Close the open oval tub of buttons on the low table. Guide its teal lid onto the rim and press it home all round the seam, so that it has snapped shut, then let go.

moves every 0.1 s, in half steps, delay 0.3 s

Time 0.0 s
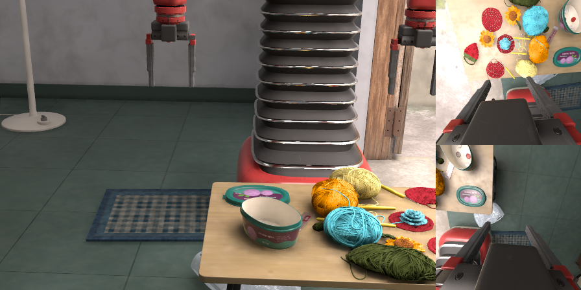C520 R477584577500600500400500505080e495510623 L610583559500600500400500505080e619510608

R500498502 L500498502
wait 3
R502496502
hold
hold
R509494495494494499487 L486494504494494499487
R516490487489488496473 L469490511489488496473
R529484477481478493500 L442484519481478493500
R541476467474468490466 L423480528474468490467
R551474462470462486500 L406478531470464488500
R555474461468460487481 L400478536468460489483
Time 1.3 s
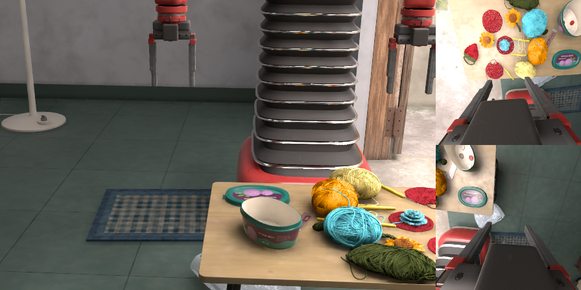C520 R478584576501600497400501502067e494511624 L608582559501600497400501502066e619510609

R554472459465460485500 L396476534468460489500e432530533
R556472457465460485486 L398474534466460489486
R556468457463460485500 L398472532466460489500
R554470459465460485487 L398470532466458489486e388506532
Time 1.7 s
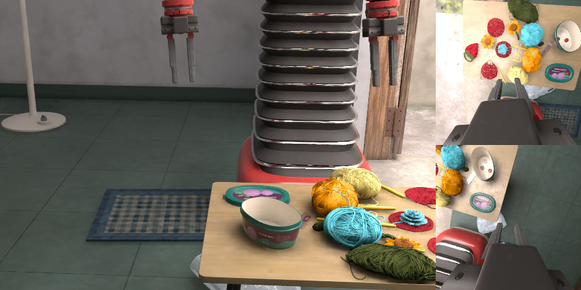C520 R485580570509598484402506482026e491512629 L594579564510598483402507483027e617512615

R554468459465460485500 L400472534468458489500e375498531
R556468459465460485500 L400470534468458487500
R556468459463460485500 L400470534466460487500
R559468461463460485500 L400468536466460487500
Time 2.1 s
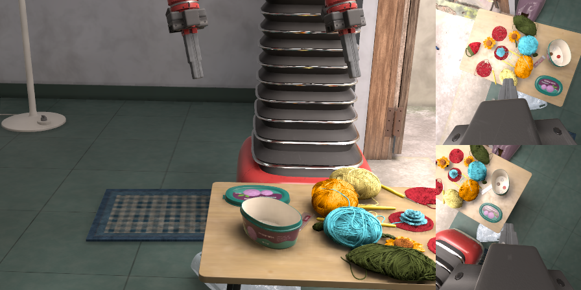C520 R493576564521593470408508461000e488514633 L578576568522593469408508461000e604516620

R557468461465460485500 L401468538465460485500
R557466463466462487500 L405470539468460487500
R550470468470466488500 L414472536470466486500
R541476475476472492500 L434476534476474490500
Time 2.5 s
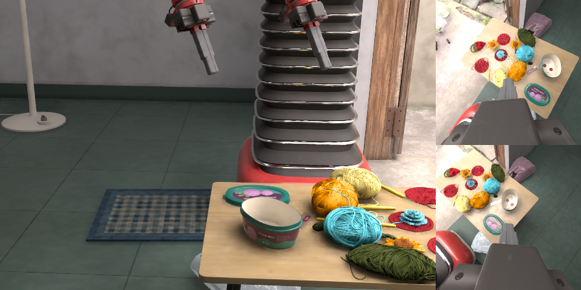C520 R503571557538583459421506439000e487518634 L561571573537583459421505438000e577516628

R524484486485482494500 L460484526485484492500
R515490494 L480490517491492495500
hold
hold
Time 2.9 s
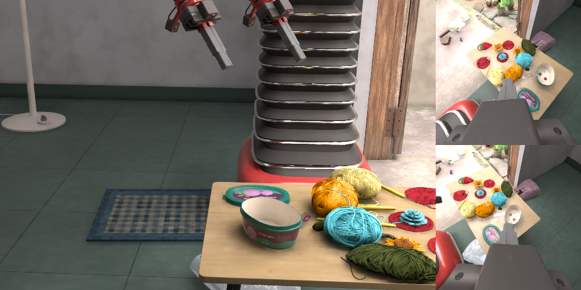C520 R509568553548575455432501427000e488520632 L550568577548576456432500427000e557513638

hold
hold
hold
hold
L502496502
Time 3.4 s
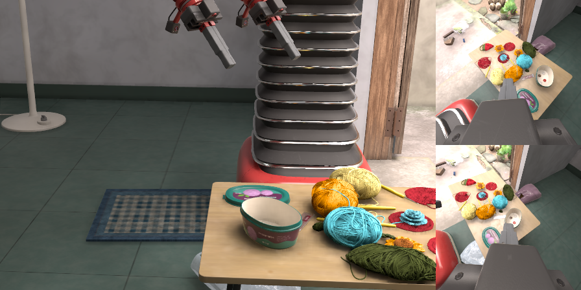C520 R510567552550574455434500425000e488520631 L548567578550574455434500425000e550511642

R503496504
L504496501
L504496501
hold
hold
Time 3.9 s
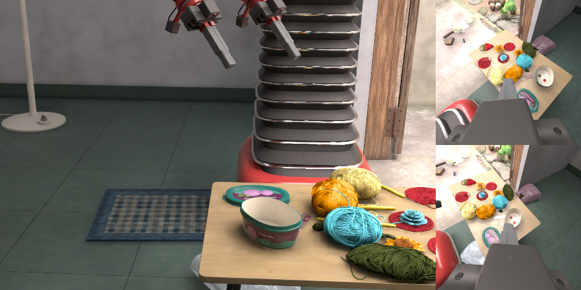C520 R511567552550574455434500425000e488520631 L548567578550574455434500425000e551512642

hold
hold
R502500502 L500500502
R502508502e502514498 L500508502e495506505
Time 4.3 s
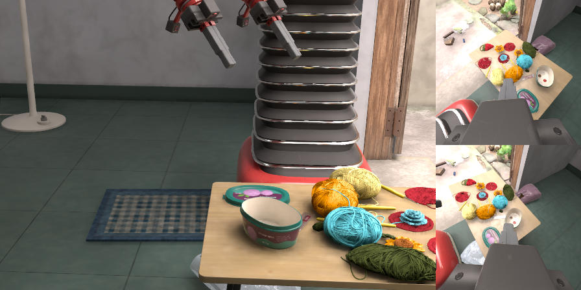C520 R511567552550574455434500425000e488520631 L549567578550574455434500425000e551512641

R502520502e502524498 L500520502e495516505
R502532502e502536498 L502532502e496530503
R502542500e502546498 L502542502e498544500
R502552500e502556498 L502554502e498554500
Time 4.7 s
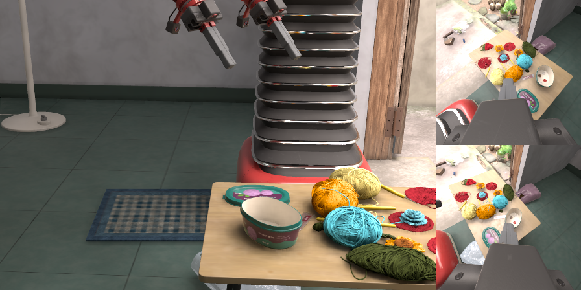C520 R511568552550574455434500425000e488521631 L549568578550574455434500425000e551512642

R502562502e502562498 L502564502e496560503
R502568502e504566499 L502570502e496564503
R502566502e502564500 L502566502e496564503
R502564502e502564498 L502564502e498564500
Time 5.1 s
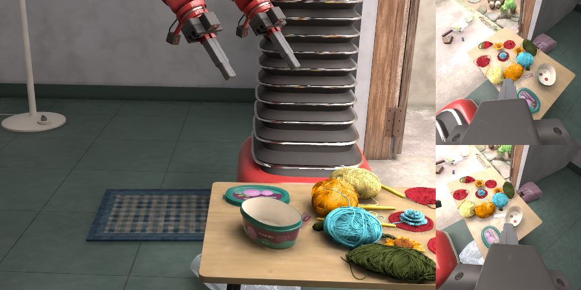C520 R511575552550574455433500425000e488527631 L549575578550574455434500425000e551517642

R500564502e502564498 L502564502e498564500
R500562502e502564498 L502564502e498564500
R500562500e502564498 L502562502e498564500
R502560500e502564498 L502560502e498564500
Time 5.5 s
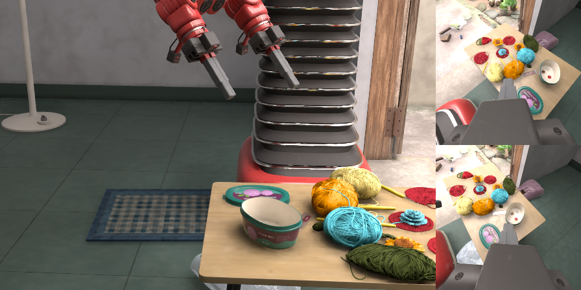C520 R511587552550574455434500425000e488539631 L549587578550574455434500425000e550530642

R502560500e502566498 L500560502e498564500
R502562502e502566498 L500562502e498564500
R500562502e502566500 L500562502e498564500
R500560502e500562500 L502560500e498562500
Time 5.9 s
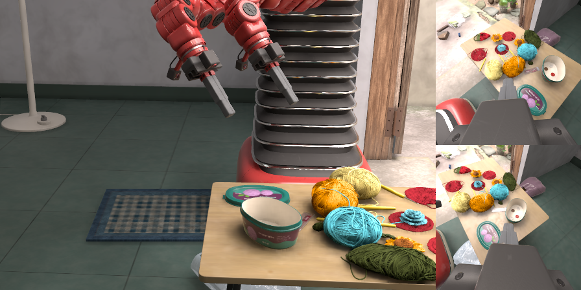C520 R511597552550574455434500425000e488549631 L549597578550574455434500425000e550540642

R500558502e500562498 L502560500e500562500
R500558502e500562498 L502560500e500562500
R502562502e502566498 L502564502e498564500
R502562500e502566498 L502562502e498564500
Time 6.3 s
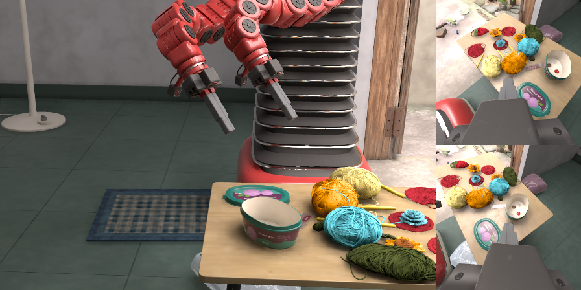C520 R511605552550574455434500425000e488557631 L549605578550574455434500425000e550547642

R502562500e502564498 L502562502e498564500
R500560500e500564498 L500560502e498564500
R500560502e500564500 L500560502e498564500
R500562502e500566500 L500562500e498564500
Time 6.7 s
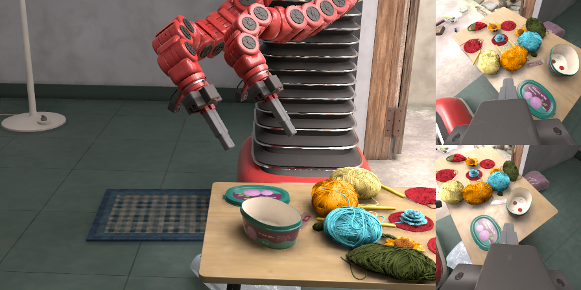C520 R511616552550574455434500425000e488569631 L549616578550574455434500425000e550559642

R500562502e500564500 L502562500e498564500
R502564502e502564498 L502564500e498564500
R502560500e500564498 L502560502e500564500
R502554500e500562498 L500556502e500562500
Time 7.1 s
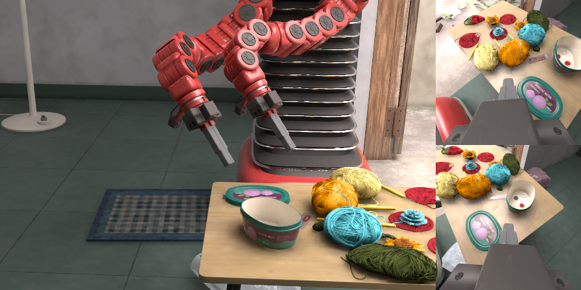C520 R511626552550574455434500425000e488579631 L549626578550574455434500425000e550569642

R500546500e498556498 L500546502e502556498
R500534502e498544498 L500536500e500544498
R500524502 L502524500
hold
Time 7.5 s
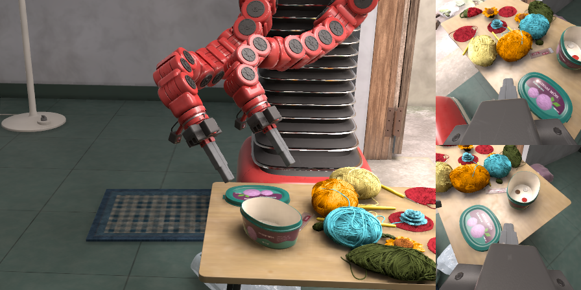C520 R511634552550574455434500425000e488586631 L549634578550574455434500425000e550576642

hold
hold
hold
hold
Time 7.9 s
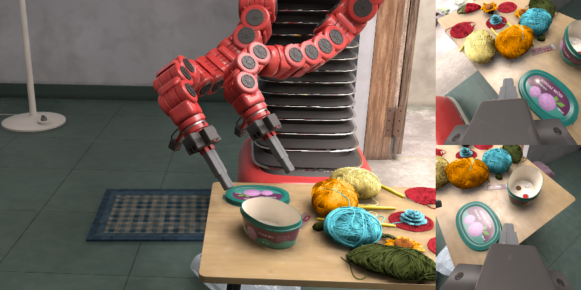C520 R511638552550574455434500425000e488592631 L549638578550574455434500425000e551582642

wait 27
R496512499 L496512499e477492510
R493526497 L491526495e464486516
R493538497 L490538498e458490515
R498542500 L488540500e467496509
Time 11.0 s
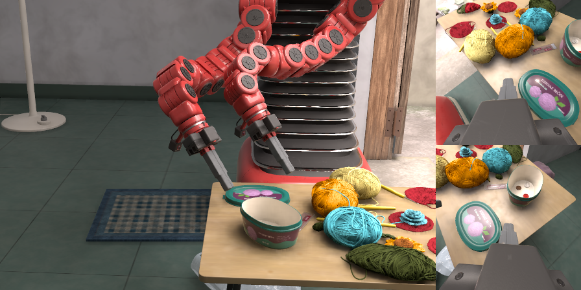C520 R511638552550574455434500425000e488592631 L549638578550574455434500425000e551582642

R503534504 L491536497
R505528507 L491530495
R507518509 L491520493
R510512511 L491512491
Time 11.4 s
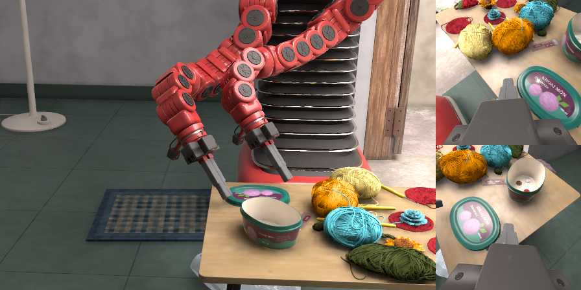C520 R510645552551574455434500425000e489594630 L547645577551573455434500425000e544581644

R512506510 L490504489
R512500510 L488500490
R511498508 L487496492
R511496508 L487496494
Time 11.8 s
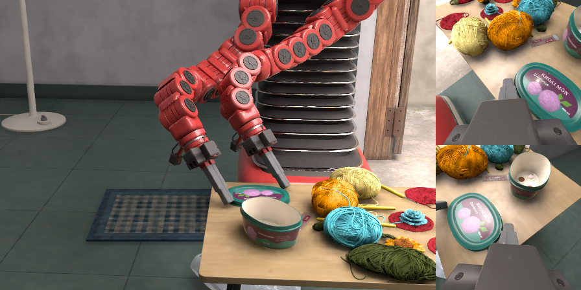C520 R511648553550574455433500425000e490596632 L546648576551574455434500425000e542581642

hold
hold
hold
hold
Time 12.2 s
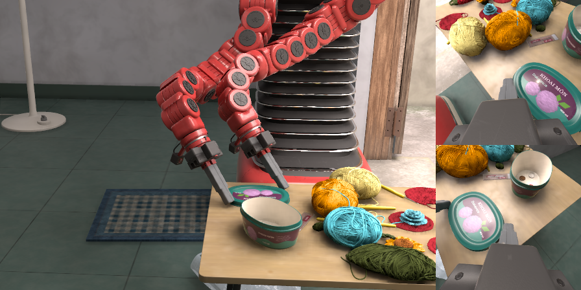C520 R511648554549574454433498426000e490597634 L545648575552573456434501425000e540580641

hold
R515488504 L490486498
R515474504 L489472496499504504500
R512452498501502496500 L490450487499508504500
R511434492501508496500 L492432475499514504500e517474505
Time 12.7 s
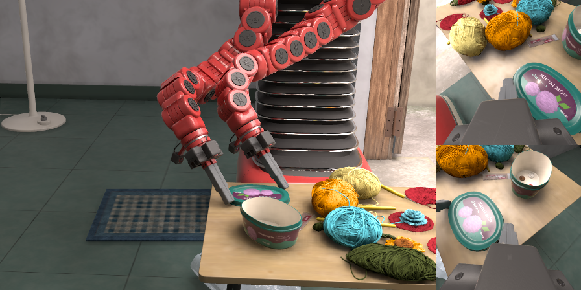C520 R511647554548574454433498426000e490597634 L546648575552573456435501424000e540579640

R509422482501516496500 L495420454499522504500e526466500
R508418472501524496500 L498416436499532504500e531460493
R506428463501534496500 L501426415499540504500e540464482
R507442454501542496500 L502438398498548502500e542466473
